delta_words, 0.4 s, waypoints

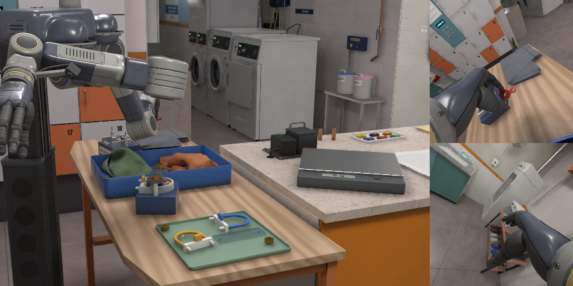R -362 274 971, 0 94 -34, 13 -34 -93, 96, tips 15 -12 123, 21 106 124, 4 106 125, -13 107 122, -28 104 102. L -256 501 2321, 5 97 22, 38 18 -91, 10, tips 14 -31 125, 15 -66 125, 7 -45 63, -10 -43 57, -22 -42 51. Base. Camera 699, 0 26 97, 100 -1 0

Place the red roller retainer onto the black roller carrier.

R left 1 away 1 L left 140 down 30 away 39 tipnear 12 ccw 12 tipleft 2 close 10t500491498i501509498m500500501r500500500l500500500 B500500500
